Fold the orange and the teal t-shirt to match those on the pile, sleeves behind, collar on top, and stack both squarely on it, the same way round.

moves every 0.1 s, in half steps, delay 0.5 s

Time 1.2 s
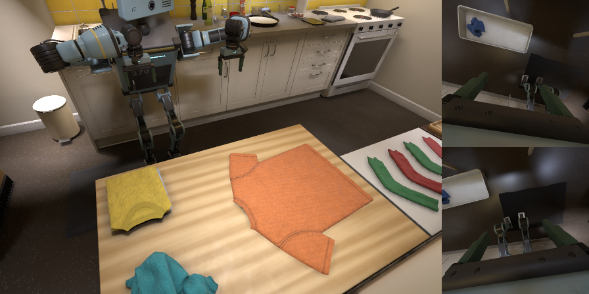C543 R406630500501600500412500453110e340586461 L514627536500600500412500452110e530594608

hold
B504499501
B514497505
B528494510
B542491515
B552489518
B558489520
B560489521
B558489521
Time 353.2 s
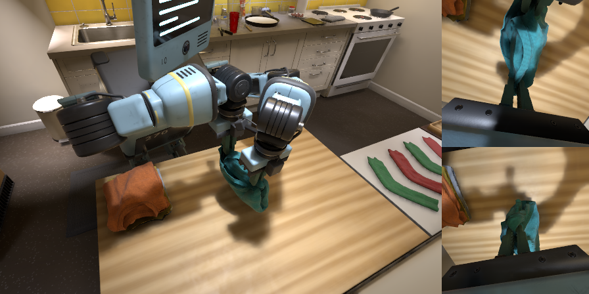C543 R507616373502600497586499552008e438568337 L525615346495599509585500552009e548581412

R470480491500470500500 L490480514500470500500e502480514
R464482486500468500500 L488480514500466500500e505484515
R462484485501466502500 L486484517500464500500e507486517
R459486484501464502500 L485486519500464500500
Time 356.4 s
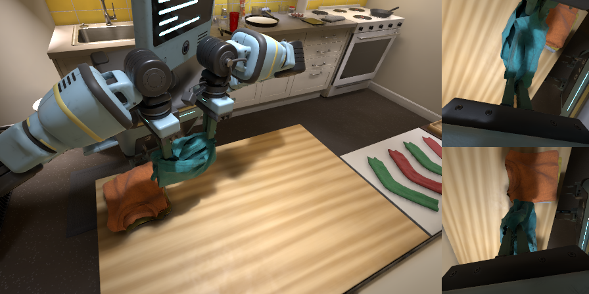C543 R466602352502600502436500577008e402577318 L491601373492599493436500577007e551566426

hold
hold
hold
hold
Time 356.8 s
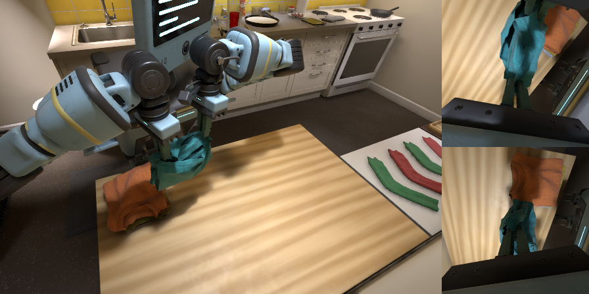C543 R465602351502600503428500570008e401578317 L488601374493599492428500570007e550565425

B499500499
B496499491
B488498475
B480496458
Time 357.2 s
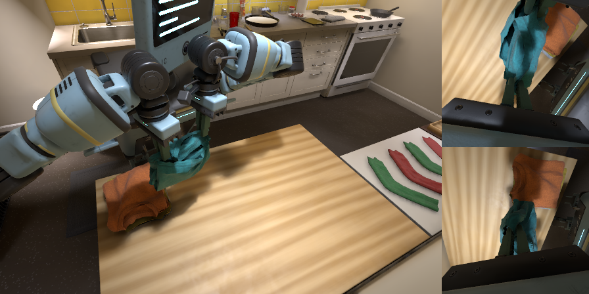C543 R465602351502600503427500568008e401579317 L487601375493599492427500568007e550566425

B473495445
B468495436
B466495432
B468495435
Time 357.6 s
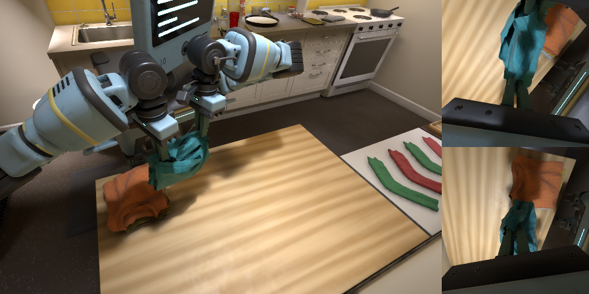C543 R463602351502600503428499569008e400579318 L485601374492599492428500569007e549566424

B472496443
B478497455
B486498470
B494499487
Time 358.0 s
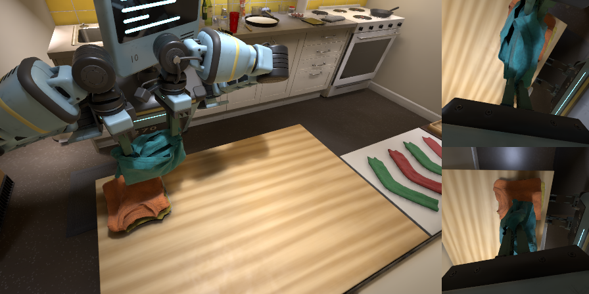C543 R437602356502600502441499580008e373579332 L463601375491599494441500580007e536566414

hold
hold
hold
hold
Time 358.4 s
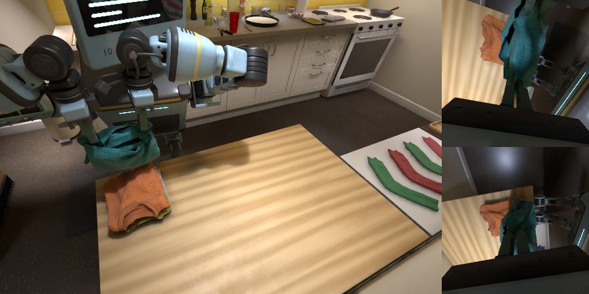C543 R414602365503600502454500589008e345579353 L443601380491599495454500589007e520566406

hold
hold
hold
hold
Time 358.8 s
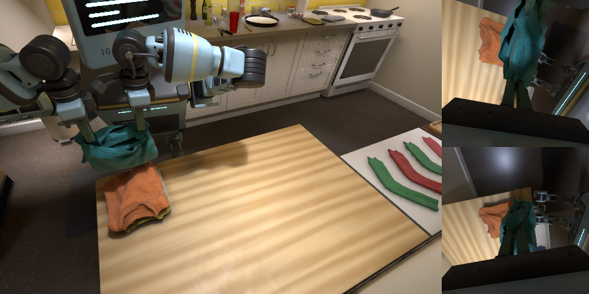C543 R414602365503600502455500589008e342579356 L442601379491599495455500589007e518566405

hold
hold
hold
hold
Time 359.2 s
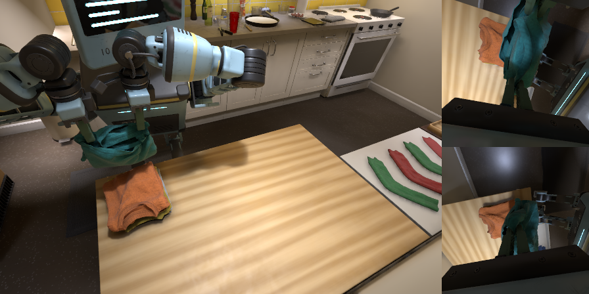C543 R413602365503600502455500589008e342579356 L442601380490599495455500589007e518566405

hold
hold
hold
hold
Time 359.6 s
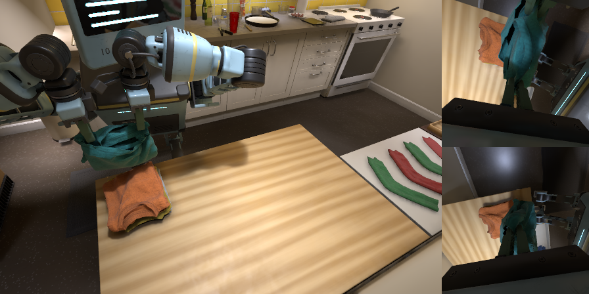C543 R413602365503600502455500589008e342579356 L442601380491599495455500589007e518566405

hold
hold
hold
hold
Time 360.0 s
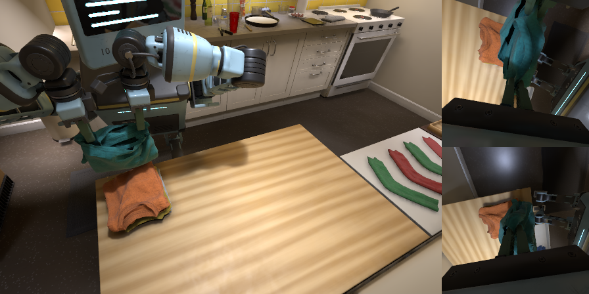C543 R413602365503600502455500589008e342579356 L442601380491599495455500589007e518566405

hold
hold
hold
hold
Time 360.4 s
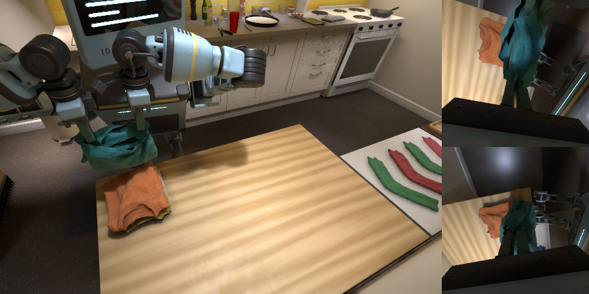C543 R413602365503600502455500589008e342579356 L442601380491599495455500589007e518566405

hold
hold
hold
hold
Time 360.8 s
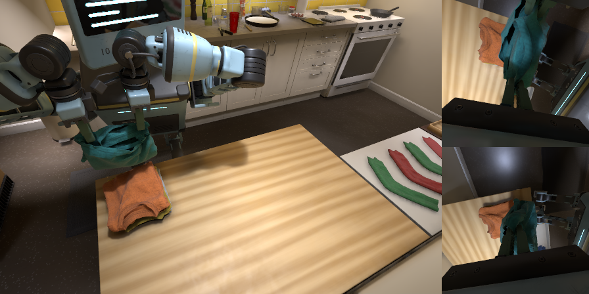C543 R413602365503600502455500589008e342579356 L442601380491599495455500589007e518566405

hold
R499504498500496500500 L499504503500496500500
R499508496500492500500e491494505 L495508504500494500500
R499510496500492500500e491494505 L495510504500492500500
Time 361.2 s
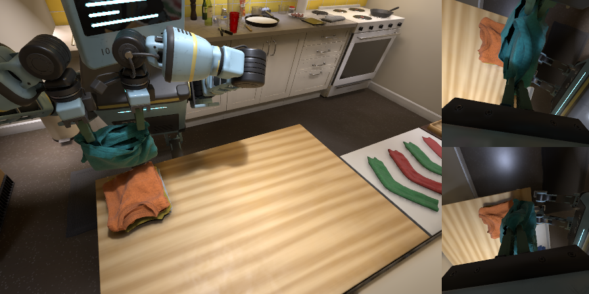C543 R413602365503600502455500589008e342579356 L442601380491599495455500589007e518566405

R499512496500492500500e491496505 L495512506500490500500e498508492
R501516496500490500500 L495516506500490500500e498518486
R500516494500490500500 L495518504500492500500e498518486
R500518494500492500500 L497518503500492500500e499512492
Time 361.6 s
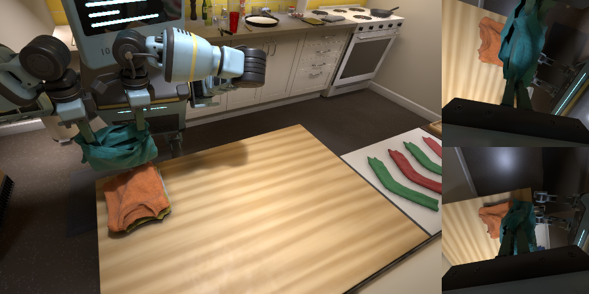C543 R413602365503600502453500588008e342579356 L442602380491599495453500588007e518566405

R501520496500494500500 L497520503500494500500
R501522496500496500500 L498522501500496500500
R503524495499496498500 L499524498500496500500
R503526495 L501526497
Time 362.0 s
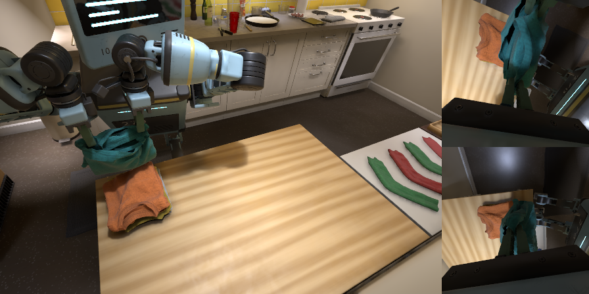C543 R413605364503600502447500585008e340578357 L441604381491599494447500585007e518568403

R504526492500498500500 L505526494
R505524490 L507524489
R508524487500502500500 L508524485
R510522480500504500500 L512522477500504500500
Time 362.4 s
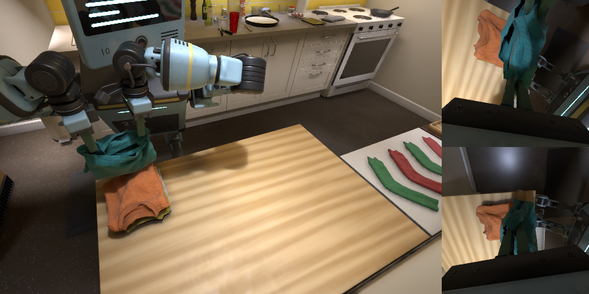C543 R413610363503600502444500583008e339581356 L440609381491599494444500583007e518570402

R513520475500506500500 L516520472500506500500
R514520472500506500500 L519520469500506500500
R515522474500506500500 L517522467500506500500
R513524475500506500500 L516524470500506500500e508514498
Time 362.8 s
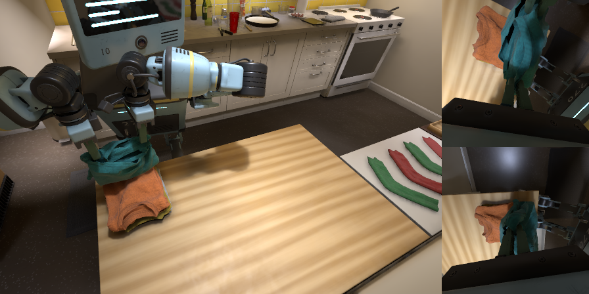C543 R414615361503600502443500582008e339585354 L441614379491599494443500582007e519573401

R512526477500504500500 L514526472500504500500
R512526477500504500500 L514528472500504500500
R510528478500506500500e505510496 L514528472500504500500
R510530480498506501500e503508497 L513528475500506500500
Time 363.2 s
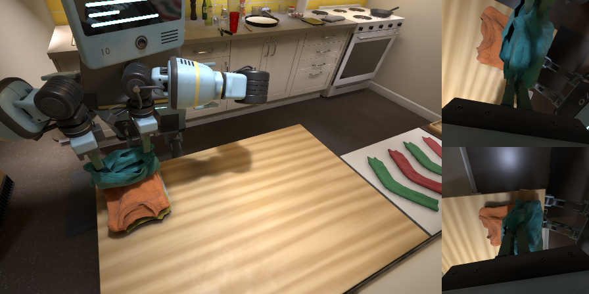C543 R417620356503600502446500584008e341587353 L445619373491599494446500584007e521577400

R511528482e503508497 L514528477
R511528482499504498500 L512530479498504501500
R509530482500504500500 L510532480498504501500
R507530483500504500500 L510530480500504500500
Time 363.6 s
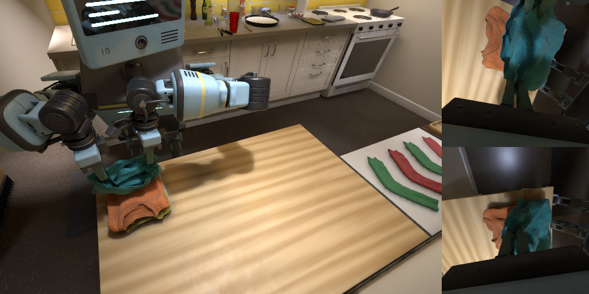C543 R420625351503600502449499586008e343590352 L448625367491599495449500586007e523581399

R508530485500504500500 L510530480500504500500
R508528487 L508528485
R507526489500502500500 L507526487500502500500
R505524490 L507524487500502500500
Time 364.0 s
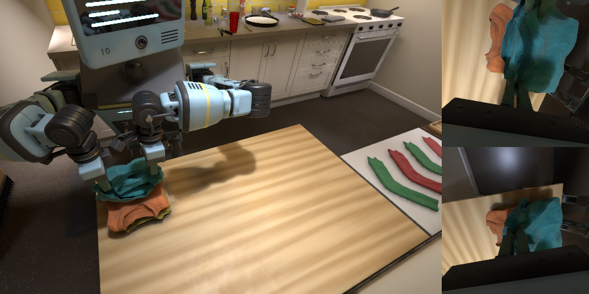C543 R422632347503600502452500588008e344592351 L450631362491599495452500588007e524586398

R503522491 L505522490
R504520492500502500500 L504520492
R504518492 L504518492
R503516495 L505516494500502500500
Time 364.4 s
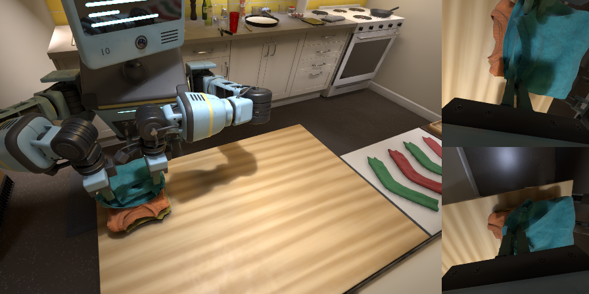C543 R424638344503600502454500589008e346596350 L452637359490599495454500589007e525590397

R501514496 L503514497
R501508497 L501508497e501494502
Le498492501
hold
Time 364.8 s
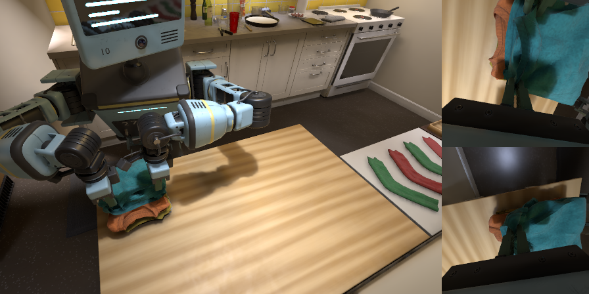C543 R424643342503600502455500589008e346598349 L453642356490599495455500589007e526593396

hold
hold
hold
hold
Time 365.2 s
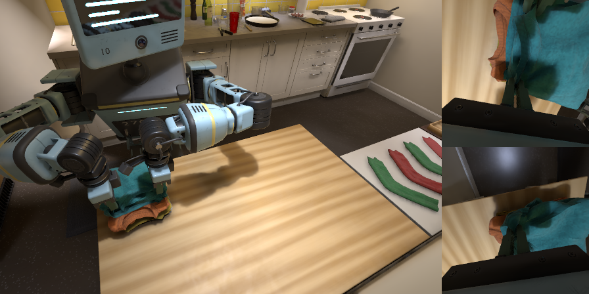C543 R425645341503600502455500589008e347600349 L454644355490599495455500590007e526594396

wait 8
R500502500
R500504500 L500504500
R500508500503500501500 L500508500503500501500
R499510498 L501510497
R501512497503500501500 L501510497503500501500
R501510497503500501500 L501510497503500501500
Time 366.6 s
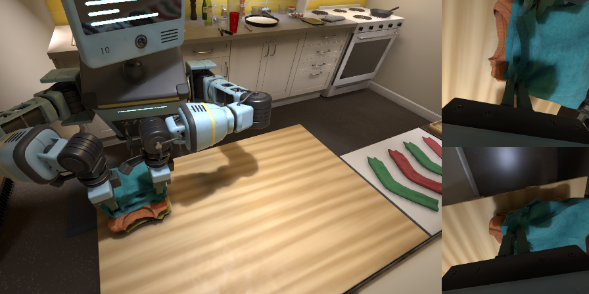C543 R425645341503600502455500589008e347600349 L454644356490599495455500590007e526594396

R502508499503500501500 L500510500503500501500
R500506500503500501500 L500506500
hold
hold
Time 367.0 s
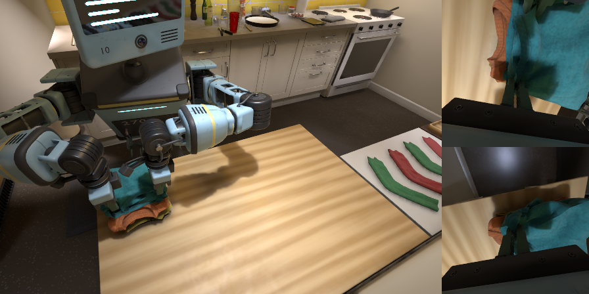C543 R425646341502600503455499589008e347600349 L454646355490599496455499590007e526595396

R500500500
hold
hold
R503500497500500500506 L501500497502500499507
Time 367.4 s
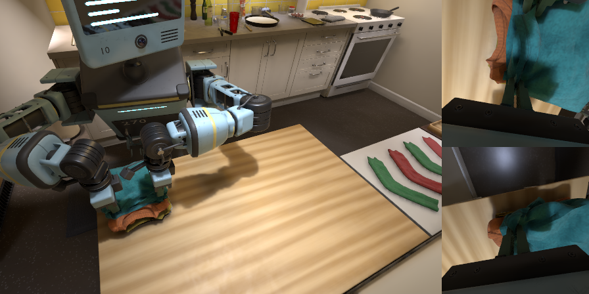C543 R425648341502600505455497589008e348601349 L454647355489599498455497589007e526596396

R505500494500500500513 L504500492502500499514
R504502492 L504502492
R502502493503500501506 L505502494501502502506
R502500493 L503500495
R504500492502500499507 L504500492503500501507
R504500492 L504500492
R504500492501500502507 L504500492502500499506
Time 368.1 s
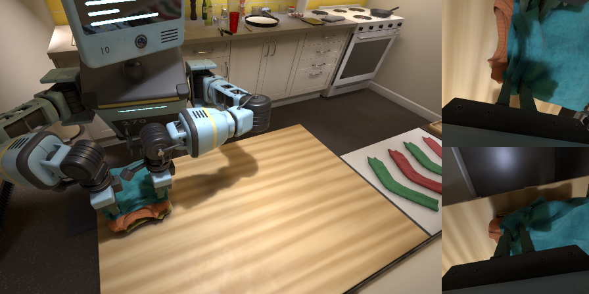C543 R425648340502600505455496589021e348601349 L454647355489599499455496589021e526596396

R505500494501500502500 L502500493
R505500494500500500506 L502502493500500500507
R504502492502500499500 L504502492501500502500
R504500492503500501506 L505500494501500502506
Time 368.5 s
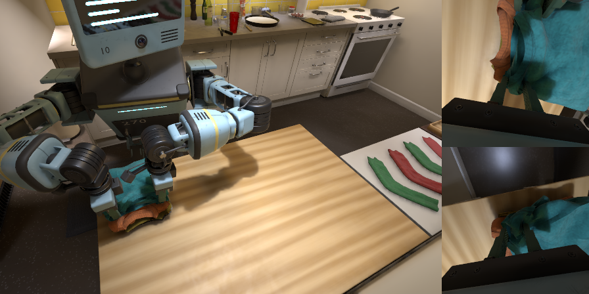C543 R426648339501600506455495589034e349602348 L455647353488599500456495590034e526597395

R505500494 L505500494
R503500495 L502500493
L501500496502500499500
hold
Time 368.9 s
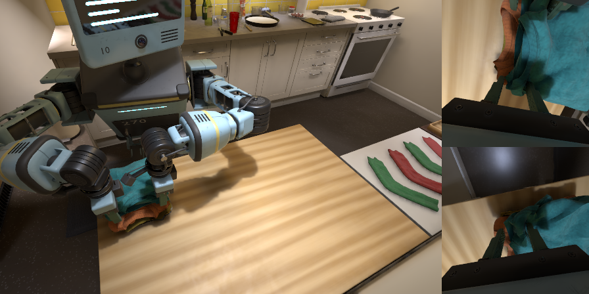C543 R427648337500600507455494589047e351602348 L456647352488599501456494590047e525597395

hold
hold
hold
hold
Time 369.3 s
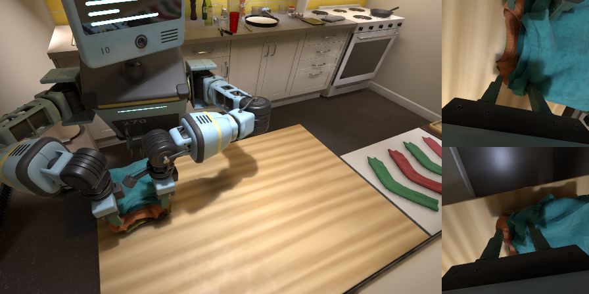C543 R428648336500600508455493589053e352602348 L457647350487599501456494590053e526598395

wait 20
R502492499 L502492499497500499500
R502484499497500499500 L502484499
R500478500495500497500 L500478500495500497500
R497478499494500495500 L500478500495500497500
R499478498492500496500 L499478498493498498500
R501480497492500496500 L501480497492498496500
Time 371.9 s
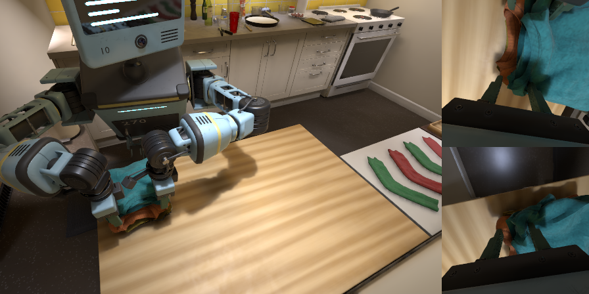C543 R428648336500600508455493589053e352602348 L457647350488599502456493590053e525598395

R505482494491500497500 L504482492490500495500
R507486487490500495500 L505486488490500495500
R508490485490500495500 L508492485490498495500
R509496482490502495500 L510496484490498495500e499484504
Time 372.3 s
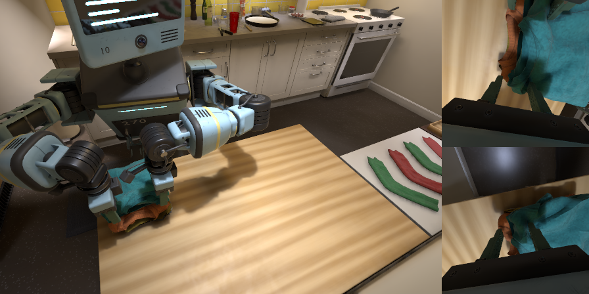C543 R428644335502600504455497589053e351600348 L457643350489599498456497590053e525595395

R508508485488502495500e494496502 L508508485490498495500
R507520489490500495500 L505520490491500497500
R505524490 L503526491493500498500
R505530490497500499500 L507528489
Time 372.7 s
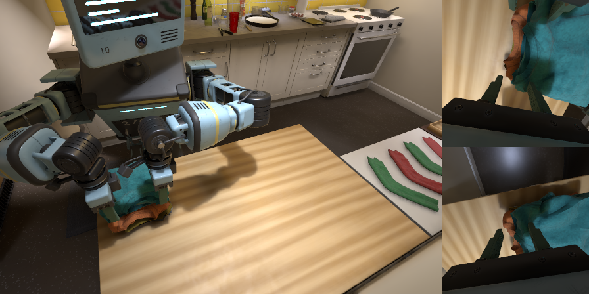C543 R429640334505600497455505589053e350598349 L458639348493599491455505589053e525592396

R505526490 L505526490499500498500
R504524492 L506524492
R503518491 L504516492
R503510491 L504510492
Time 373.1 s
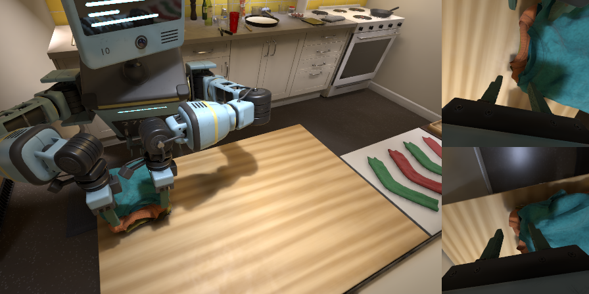C543 R430642331509599490456513589053e350597349 L459642346496599484455513588053e525591397

R504504492 L504504492
R505502494 L504502492
R505500494 L504500492
R505500494 L503502495
